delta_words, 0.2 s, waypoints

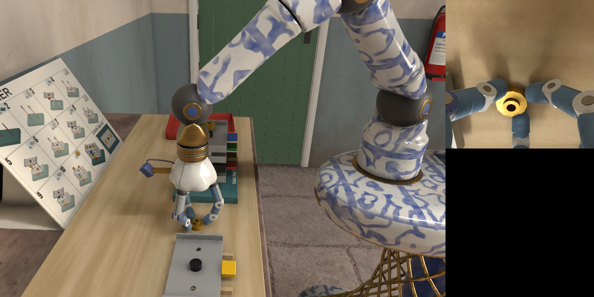R -52 460 586, 0 100 0, 51 0 86, 25, tips 0 -22 146, 13 7 144, -21 13 147. Base. Camera 487, 1 45 89, 100 -2 0

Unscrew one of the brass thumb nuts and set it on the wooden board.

R up 7 tipaway 0 close 14t500504499i502502501m503494499 B501500501
